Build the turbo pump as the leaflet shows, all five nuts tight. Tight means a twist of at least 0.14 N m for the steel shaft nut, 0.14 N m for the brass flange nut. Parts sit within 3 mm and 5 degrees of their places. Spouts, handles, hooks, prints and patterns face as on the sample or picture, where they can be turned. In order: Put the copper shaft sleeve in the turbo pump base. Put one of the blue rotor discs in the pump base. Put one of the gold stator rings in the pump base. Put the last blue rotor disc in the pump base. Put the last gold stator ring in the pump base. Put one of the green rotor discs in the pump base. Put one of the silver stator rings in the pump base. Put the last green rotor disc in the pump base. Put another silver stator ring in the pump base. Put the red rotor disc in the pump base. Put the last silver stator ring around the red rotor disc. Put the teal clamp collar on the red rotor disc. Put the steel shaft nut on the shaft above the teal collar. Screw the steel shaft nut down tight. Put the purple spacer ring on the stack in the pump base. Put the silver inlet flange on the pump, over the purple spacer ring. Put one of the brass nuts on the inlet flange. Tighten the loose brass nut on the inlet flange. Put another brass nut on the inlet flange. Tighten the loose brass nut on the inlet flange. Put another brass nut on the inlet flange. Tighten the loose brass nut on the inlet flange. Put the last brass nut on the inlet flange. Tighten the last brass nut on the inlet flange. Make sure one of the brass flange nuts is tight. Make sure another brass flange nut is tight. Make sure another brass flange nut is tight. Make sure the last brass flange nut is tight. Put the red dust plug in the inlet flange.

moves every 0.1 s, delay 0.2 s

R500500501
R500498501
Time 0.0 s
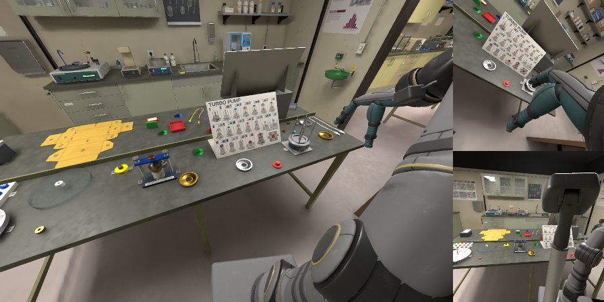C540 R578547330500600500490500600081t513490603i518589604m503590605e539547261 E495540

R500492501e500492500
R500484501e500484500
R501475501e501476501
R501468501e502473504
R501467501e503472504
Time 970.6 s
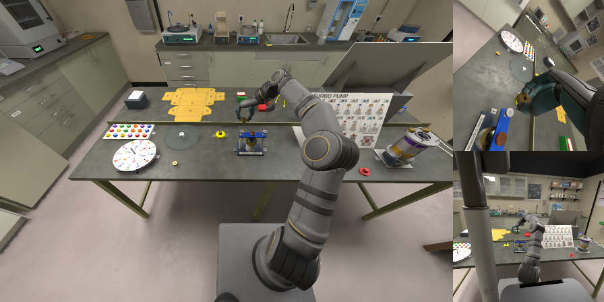C550 R522606391496600502406495534021t513523605i521556605m505556605e560564307 E500550

B500472500
B499466500
B499461500
B498456501
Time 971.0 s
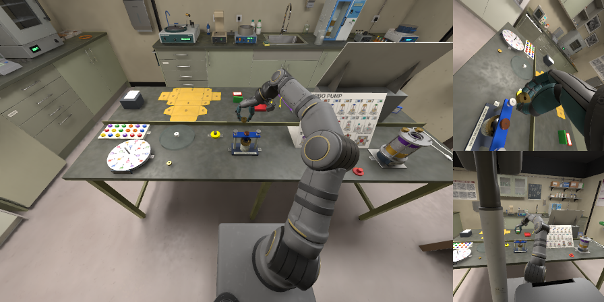C550 R522606391496600502406495534021t513522605i520556606m505556605e558564307 E500550

B498451501
B498446500
B498441500
B498438500
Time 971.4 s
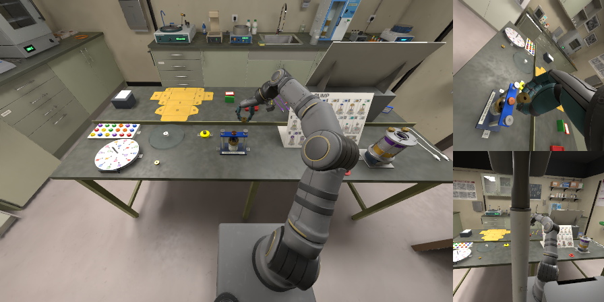C550 R522606391496600502406495534021t513522605i520556606m505556605e557564307 E500550

B498434501
B498431501
B498428501
B498425500
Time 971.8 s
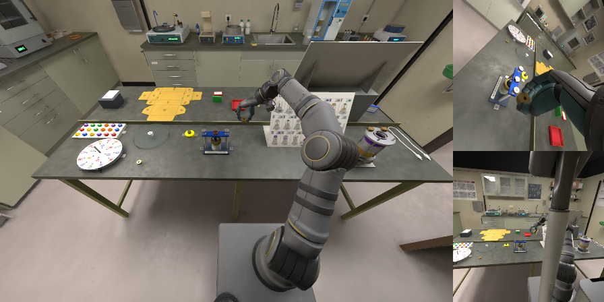C550 R522606391496600502406495534021t513522605i520556606m505556605e556564307 E500550

B498423500
B498422501
B497421501
B497420501
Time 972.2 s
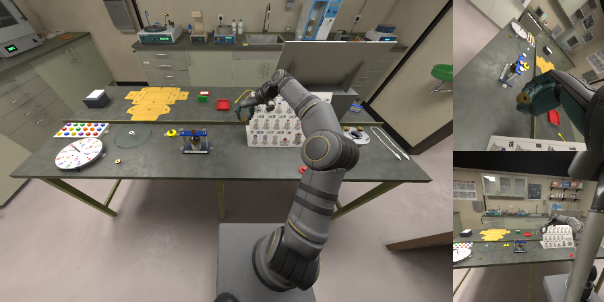C550 R522606391496600502406495534021t513522605i520556606m505556605e555564307 E500550

B497419500
B498420500
B498420501
B498421501
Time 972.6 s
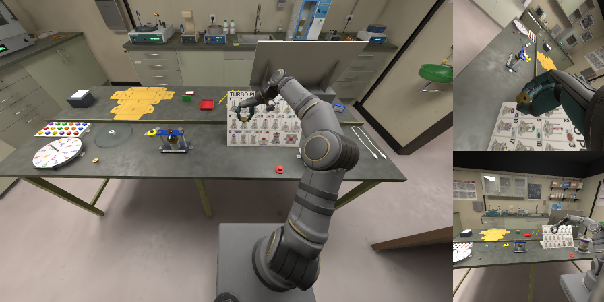C550 R522606391496600502406495534021t513522605i520556606m505556605e555564307 E500550

B497423501
B497425500
B497428500
B498430500
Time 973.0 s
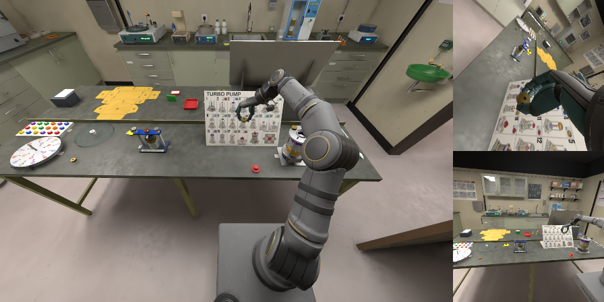C550 R522606391495600502406495534021t513522605i520556606m505556605e555564307 E500550

B498434501
B498437501
B498441501
Rt499505499i500498499m500499500 B499445500
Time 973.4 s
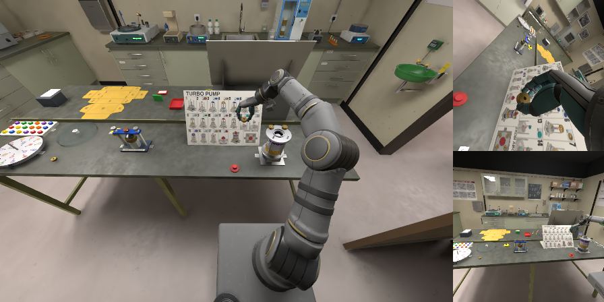C550 R522606391495600502406495534021t513522605i520556606m505556605e556564307 E500550

B499450500
B499455500
Rt500506498m500497499 B498460501
Rt501507498i499497499 B498465500
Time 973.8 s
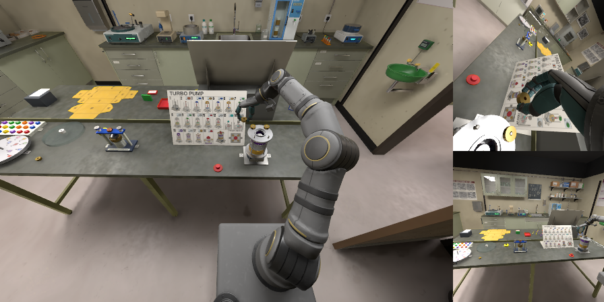C550 R522606391495600502406495534021t512522605i521556605m505557605e557564307 E500550

Rt501508498m500496499 B499471500
Rt501511497i499495499m500495498 B500477500
Rm500494498 B500483501
Rt501511497i499494499 B499488500
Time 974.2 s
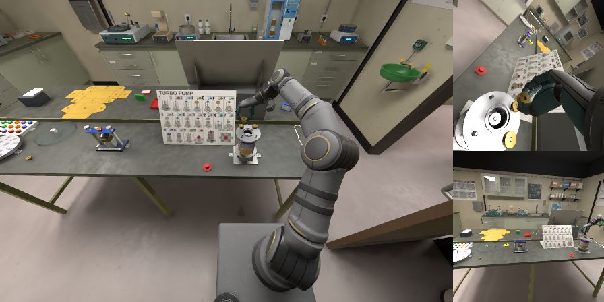C550 R522606391495600502406495534021t512523604i520556605m505557605e558564307 E500550

Rt501511497
hold
hold
hold
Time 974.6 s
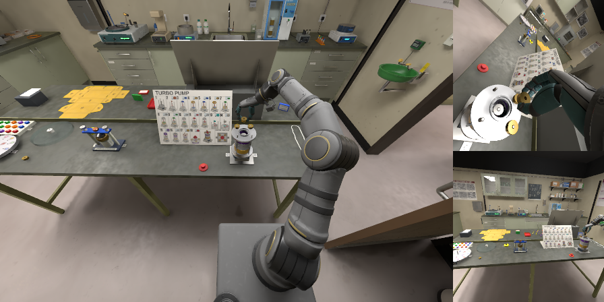C550 R522606391495600502406495534020t512524604i520556605m505557605e559564307 E500550

hold
R505499495500492500500
R509500490500482500500
R515501484500470500500
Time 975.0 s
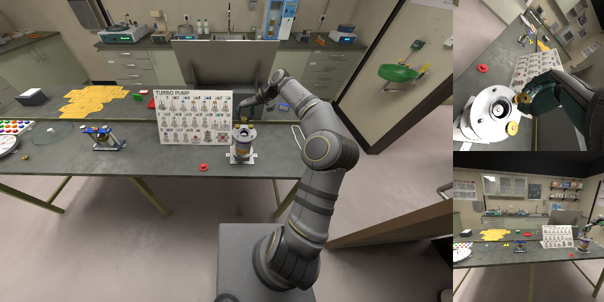C550 R522606391496600502406495534020t512524604i520556605m505557605e559564307 E500550

R519502479500462500500
R521505477499458500500
R520508478499459500500t502513497m500493498
R515515483499468500500t502514496i499493498
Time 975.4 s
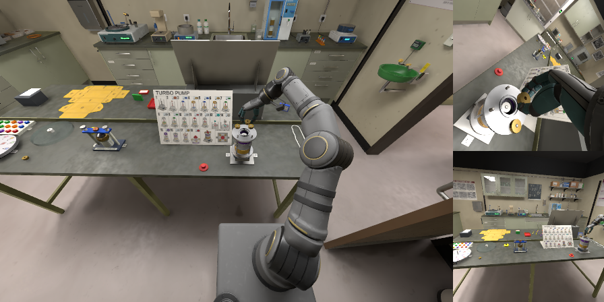C550 R527606386495600501400495501020t512524604i520556605m505557605e561568310 E500550

R510519489499480500500
R505517494499490500500t501513497
Rt501508498i499496499m500496499
Ri499497499
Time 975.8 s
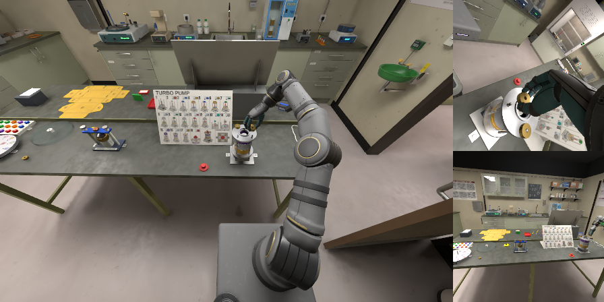C550 R532611381495600498405495468020t513524604i521555605m505557605e561574315 E500550

Rt501507499
Rt501506499m500497499
hold
Ri500498500
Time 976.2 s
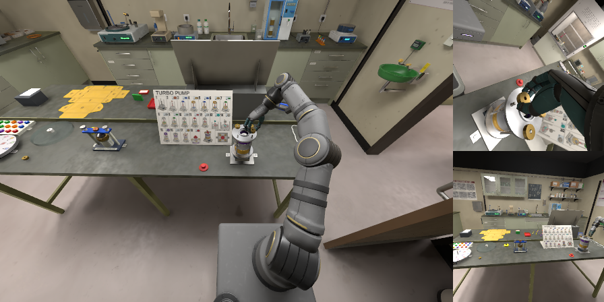C550 R532613380495600498406495466021t513523605i520556605m505557605e561575316 E500550

Rt500506499
hold
Rt500504499m500498499
hold
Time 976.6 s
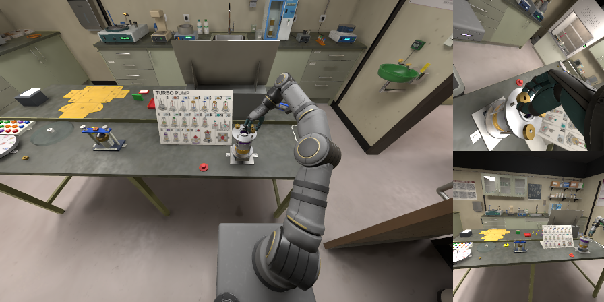C550 R532613380495600498406495466021t513523605i521556606m505557605e561575316 E500550

hold
R501504500t500503499i499499499
R501509500t500505499i499498500
R501510500
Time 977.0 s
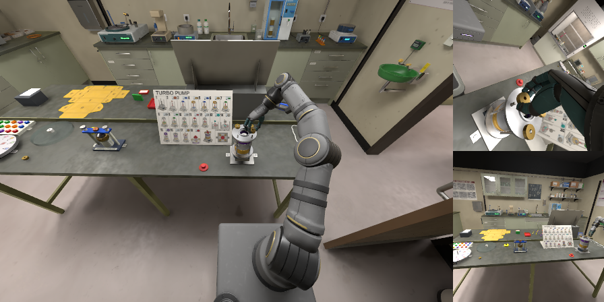C550 R532613380495600498406495466021t513522605i521556606m505557605e561575316 E500550

R501508500t500509498i500496499m500496499
R501506500t500510498i500495499
R501506500t500508498i500496499
R501506500t500507498i499497499
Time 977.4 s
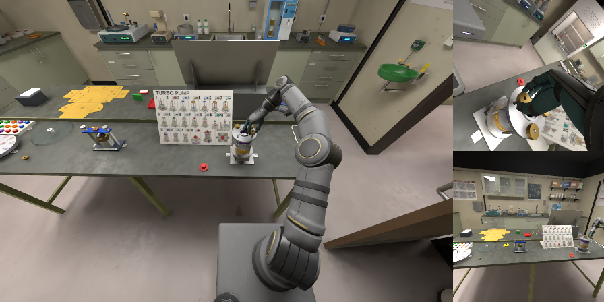C550 R532616380495600498406495466021t513523605i520556606m505557605e562575316 E500550

R500505500t500505499i499498499m500497499
Rt500504499m500498499
R500501500t500505499m500497499
Rt500508498i500497499
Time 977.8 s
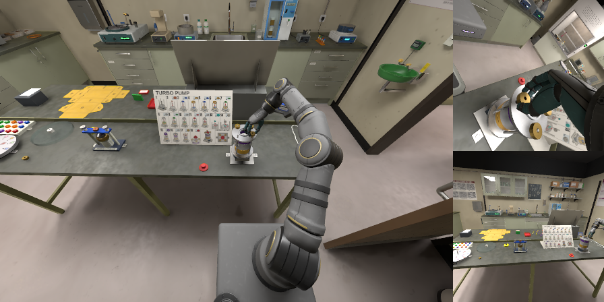C550 R532618380495600498406495466021t513523605i520556605m505557605e562575316 E500550

Rt500510497i500496499m500496498
hold
Rt500511497i499495499m500495498
R500502500t501511497m500494498
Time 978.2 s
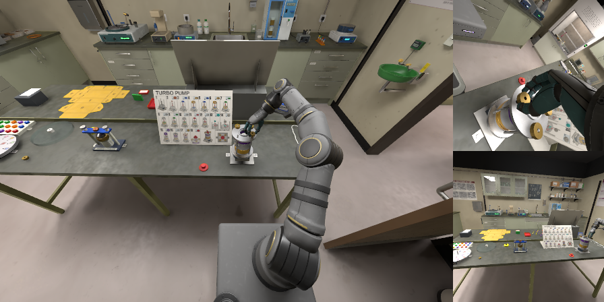C550 R532618380495600498406495466020t513523604i521556605m505557605e563575316 E500550

R500506500
R500508500
hold
hold
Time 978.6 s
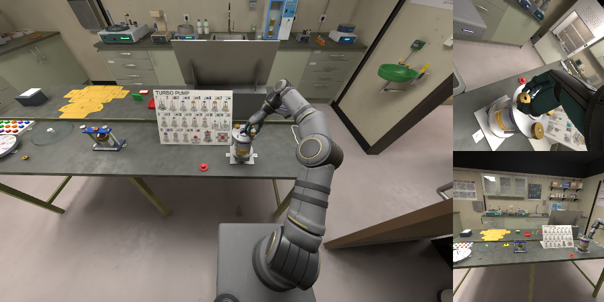C550 R532619380495600498406495466020t513523604i521556605m505556605e563575316 E500550

Rt500513497i499495499
Rt500514496i499494498m500494498
Rt500516495i499493498m500493498
R499500500500502500500
R499500500500515500500
R499500500500531500500t500515496
R499500499501550500500
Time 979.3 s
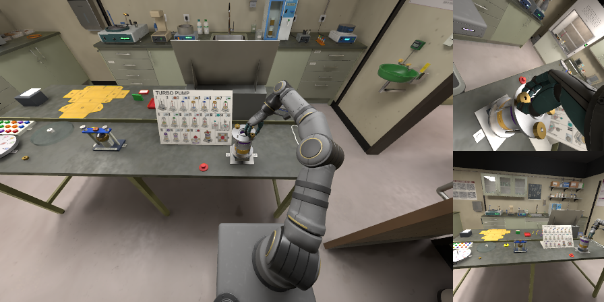C550 R532620380496600498406495467019t513523604i521555605m505556605e563575315 E500550

R499500499501562500500t501514496i499495499m499494498
R499500499500570500500t500510498i499498500m500497499
R500501499500573501500
R500501499500574500500m500497499
